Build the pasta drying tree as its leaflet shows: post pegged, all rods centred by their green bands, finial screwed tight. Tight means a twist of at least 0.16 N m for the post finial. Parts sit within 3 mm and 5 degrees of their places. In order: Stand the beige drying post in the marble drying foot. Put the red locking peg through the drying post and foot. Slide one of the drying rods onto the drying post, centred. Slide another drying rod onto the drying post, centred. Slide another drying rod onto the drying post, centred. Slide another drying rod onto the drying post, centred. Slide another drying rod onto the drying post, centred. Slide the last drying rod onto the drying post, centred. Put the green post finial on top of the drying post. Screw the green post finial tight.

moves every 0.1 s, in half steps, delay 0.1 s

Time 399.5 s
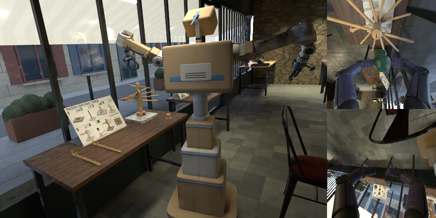C516 R715559587504583555419535453023t500480630i500519630e673490510 L433530692518594529414501551031t500524630i500477630e430472620

hold
hold
hold
L504524495500504500500e495508491
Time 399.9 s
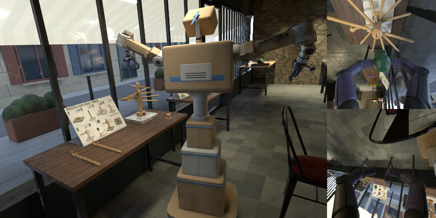C516 R715560587503584555419534453023t500480630i500519630e673490511 L434530693517594529414501551031t500524630i500477630e430472620

L509552492500506500500e489514481
L513560486502508499500e486518476
L513552481502508499500e485522474
L507532487
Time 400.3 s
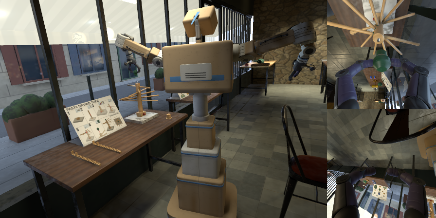C516 R715559587503584555419534453023t500480630i500519630e673490510 L435540691519594528416501554031t500524630i500477630e428474617

L502508495
Lt500485491i500522490
hold
L499500498
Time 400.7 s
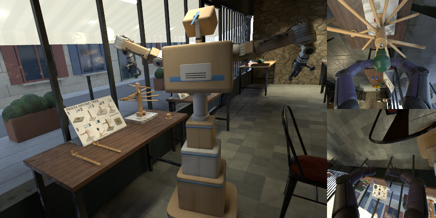C516 R715560587503584555419534453023t500480630i500519630e673490510 L436544690519594528417500556031t500524629i500477630e427476615

L500508500499500503500
L503514501500500504500
L503514501500500504500t500487494i500524488
L502514499499500503500
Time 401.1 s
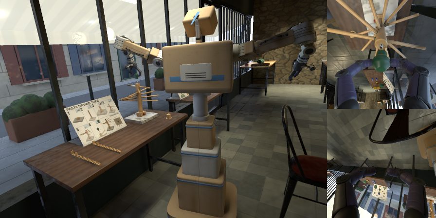C516 R715560587503584555419534453023t500480630i500519630e673490510 L436546690518594528417499556031t500523628i500476631e427477615

L502514499499500503500
L500512500
L499512498
L499514498
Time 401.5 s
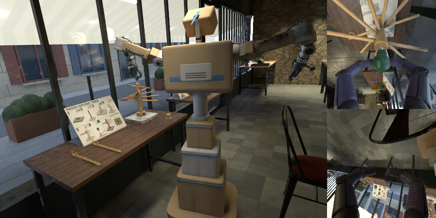C516 R715560587503584555419534453023t500480630i500519630e673490510 L437549690516595528417498556031t500523628i500476631e426478616

L499514498
L499512498
L499506498
hold
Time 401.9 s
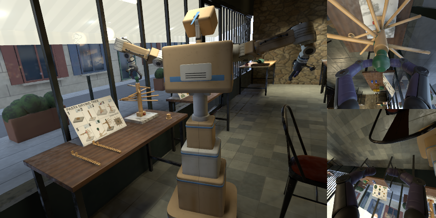C516 R715560587503584555419534453023t500480630i500519630e673490510 L437553690516595528417498556031t500523628i500476631e426480616

hold
L500502500
L500506500
hold
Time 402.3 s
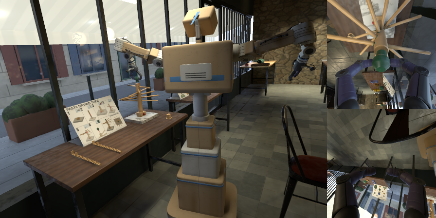C516 R715560587503584555419534453023t500480630i500519630e673490510 L437553690516595528417498556031t500523628i500476631e426480616

hold
L499502498
hold
Lt500490496i500519491
Lt500497499i500507498
Lt500501500i500499500
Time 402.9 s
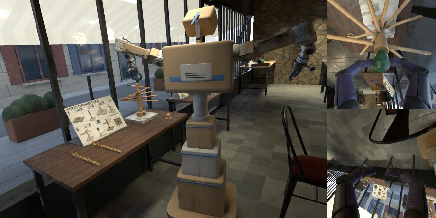C516 R715560587503584555419534453023t500480630i500519630e673490510 L437554690516595528417498556031t500524629i500477630e426480616

Lt500502500i500497501
Lt500504500i500495501
Lt500507501i500493500
Lt500507501
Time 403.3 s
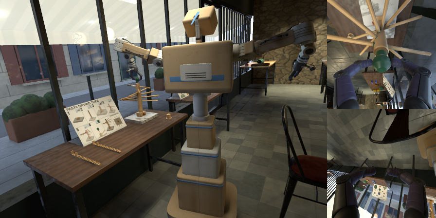C516 R715560587503584555419534453023t500480630i500519630e673490510 L437554690516595528417498556039t500528629i500473631e425480616

Lt500503500i500497499
L499498498498492501500
L501496497490458503500t500499500
L501496497484422504500e510486531
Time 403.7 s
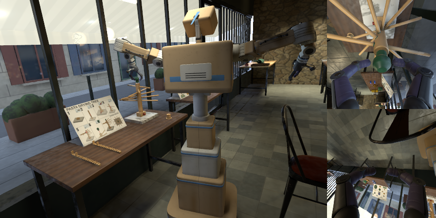C516 R715559587503584555419534453023t500480630i500519630e673490510 L437554690513595527413498550047t500532629i500469631e425480616

L502496499481406504500e525464544
L503496501479400500500e539446556
L501496502479402496500e540456558
L498496501479402491500e539468556
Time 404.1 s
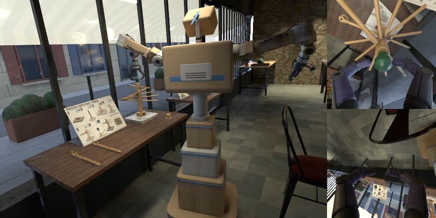C516 R715559587504584555419534453023t500480630i500519630e673490510 L437553689496599515402499481047t500532630i500469630e430473625

L497496499481402487500
L497496499486400487500e522488536
L497498499492400491500
L499496498498402497500e506496506
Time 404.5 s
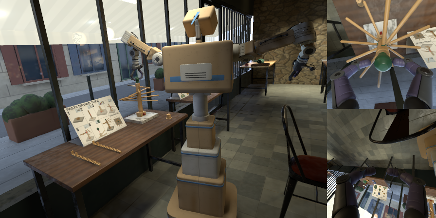C516 R715560588503584555419534453023t500480630i500519630e673490510 L436553689499600500442500419047t500532630i500469630e437469636

L499498498502402499500
L499498498502410499500e503496498
L497498499500444500500
L499498498500480500500
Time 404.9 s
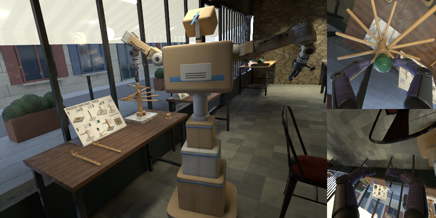C516 R715560587503584555419534453023t500480630i500519630e673491510 L436553689500600500509500400047t500532630i500469630e438468637

hold
hold
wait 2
L498498497
hold
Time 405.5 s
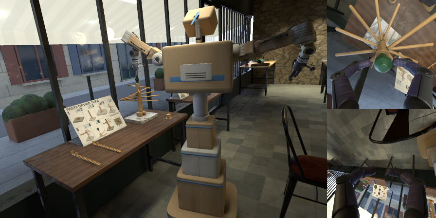C516 R715560588503584555419534453023t500480630i500519630e673490510 L437553690500600500511500401047t500532630i500469630e438468636

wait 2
Lt500496500i500505500
hold
Lt500495500i500505500
Lt500495500i500505500
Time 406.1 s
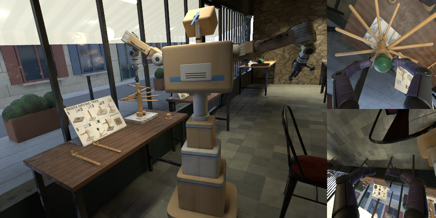C516 R715560588503584555419534453023t500480630i500519630e673490510 L436553689500600500511500401041t500529630i500472630e438468636

Li500505500
Lt500497500i500505500
Lt500499499i500504498
Lt500493496i500513494
Lt500488494i500520489
Lt500486493i500521488
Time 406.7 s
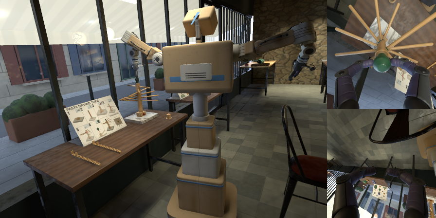C516 R715560587503584555419534453023t500480630i500519630e673490510 L436553689500600500511500401032t500525629i500477630e438468636

L498498497500524500500t500485494i500522489
L498496497500568500500
L500496496500598500500t500485494
L500498496500606500500e517476497
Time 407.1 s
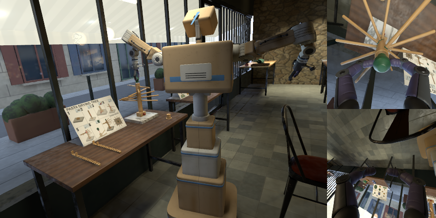C516 R715560587503584555419534453023t500480630i500519630e673490510 L436553689500600500467500405030t500524630i500478630e440466636

L498498497502608499500
L498498497502608499500
L496498497500606500500
L496498497500604500500
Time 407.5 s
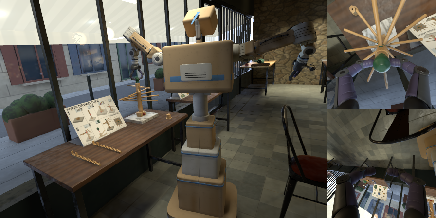C516 R715560587503584555419534453023t500480630i500519630e673490510 L436553689500600500408500460030t500524630i500478630e443462637

L496498497500606500500
L496498497502606499500e509490500
L496498497502606499500e503496498
L496498497500608500500e502498499
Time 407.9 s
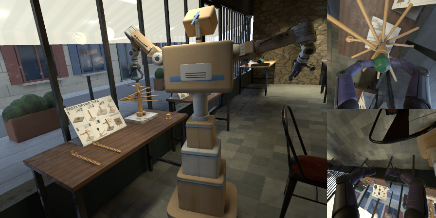C516 R715560588503584555419534453023t500480630i500519630e673490511 L436553689500600500404500529030t500524630i500478630e445460637

L497498499500606500500e500502500
L497498499500606500500
L497498499500608500500e500500500
L498498501502608499500e495504498
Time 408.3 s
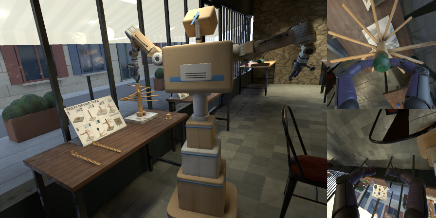C516 R715560587503584555419534453023t500480630i500519630e673490510 L435553689500600499456501590030t500524630i500477630e446459637

L498498501502608499500e500500500
L497498499501606502500e501500502
L500498500501608502500
L500498500500606500500e501500502
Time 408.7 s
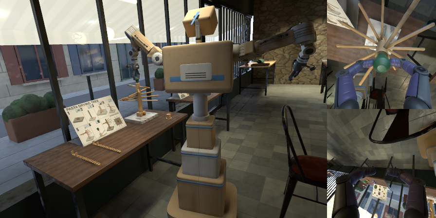C516 R715560587503584555419534453023t500480630i500519630e673490510 L435553689500600500536500593030t500524630i500477630e446460637

L500498500500606500500e496504500
L500498500500606500500e501500502
L500498500500608500500e501500502
L502498499500606500500
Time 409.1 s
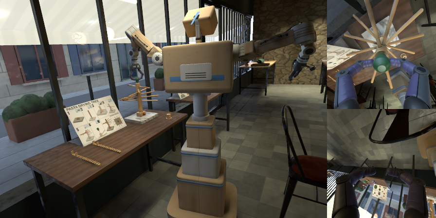C516 R715560587503584555419534453023t500480630i500519630e673490510 L436553690500600500596500528030t500524630i500477630e446460638

L501498497500606500500
L501498497500608500500
L499498498500584500500
L499498498499540498500
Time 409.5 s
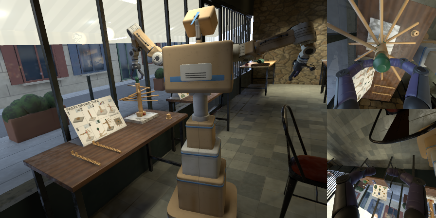C516 R715560587503584555419534453023t500480630i500519630e673490510 L436554690500600500590500456030t500524630i500477630e450457639

hold
L497498499502502499500
hold
hold
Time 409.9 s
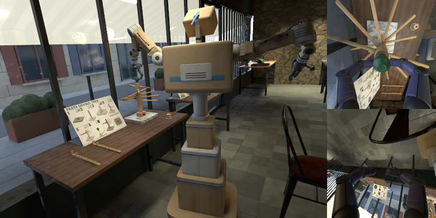C516 R715560588503584555419534453023t500480630i500519630e673490510 L436554690500600500588500452030t500524630i500477630e451457639

Lt500493497i500512495
Lt500500499i500501500
Lt500502500i500498500
Lt500504500i500496500
Lt500507501i500493500
Lt500508502i500492500
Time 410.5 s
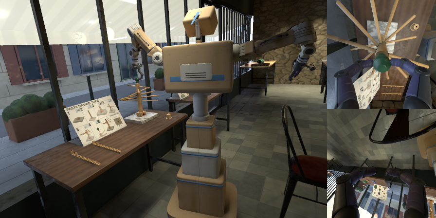C516 R715560587503584555419534453023t500480630i500519630e673490510 L436553690500600500588500452037t500528630i500474630e450457639

Lt500503500i500495500
Li500498500
L498498497500474500500
L497498495500430500500e480514493
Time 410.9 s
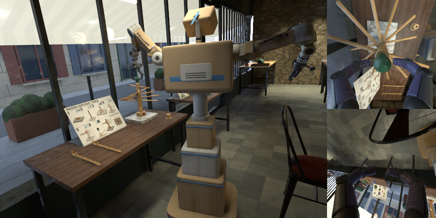C516 R715560588503584555419534453023t500480630i500519630e673490510 L436554690500600500589500454047t500532630i500469631e450457639

L497500495500400500500
L496500493500392500500
L497498495500392500500
L498498497500392500500
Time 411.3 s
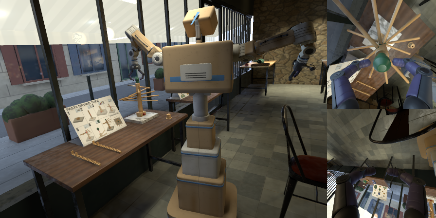C516 R715560587503584555419534453023t500480630i500519630e673490510 L435554689500600500599500516047t500532630i500469631e446460637

L498498497498390501500
L500498496500390500500
L498498497500392500500
L498498497500390500500
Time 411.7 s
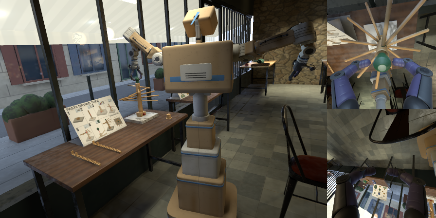C516 R715560588503584555419534453023t500480630i500519630e673490510 L435554689500600501544499590047t500532630i500469631e440465636

L501498497500392500500
L501498497500392500500
L501498497499390498500
L499498498499390498500e497506502
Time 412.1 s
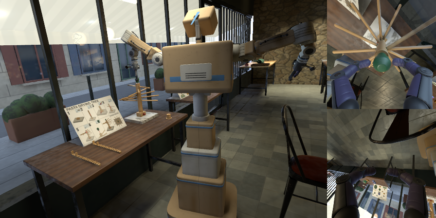C516 R715560587503584555419534453023t500480630i500519630e673490510 L435554688500600501474499597047t500532630i500469631e438468635

L499498498498390501500e502498503
L501498497498392501500e501498502
L501498497500392500500e503496501
L501498497500392500500
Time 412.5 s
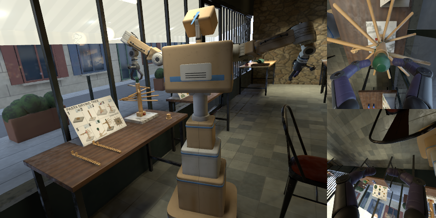C516 R715560587503584555419534453023t500480630i500519630e673490510 L436554688500600500410500544047t500532630i500469631e437469636

L499498498500392500500e500500500
L500498500500390500500e502498499
L499498498500390500500e503498501
L499498498500390500500e499502498
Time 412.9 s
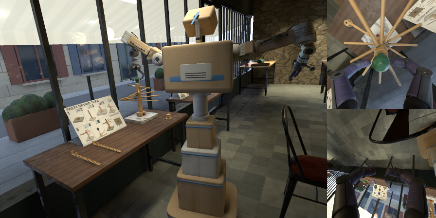C516 R715560587503584555419534453023t500480630i500519630e673490511 L436554689500600500407500464047t500532630i500469631e437469636

L499498498502392499500e500500500
L500498500502392499500
L499498498500416500500e497506502
L499498498500460500500
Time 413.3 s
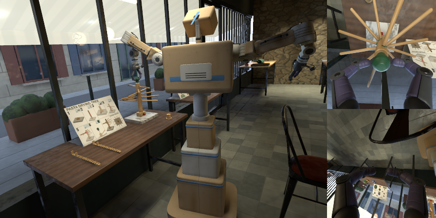C516 R715560587503584555419534453023t500480630i500519630e673490510 L436554689500600500464500407047t500532630i500469631e437469636

L499498498500490500500
hold
hold
Lt500496500i500505500
hold
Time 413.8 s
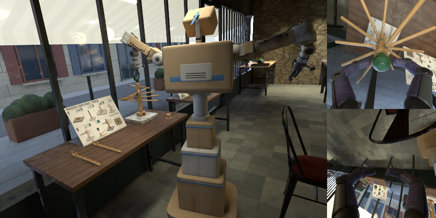C516 R715560587503584555419534453023t500480630i500519630e673490510 L436554689500600500481500402047t500532630i500469631e437470636

Lt500495500i500505500
Lt500495500i500505500
Li500505500
Lt500499500i500502500
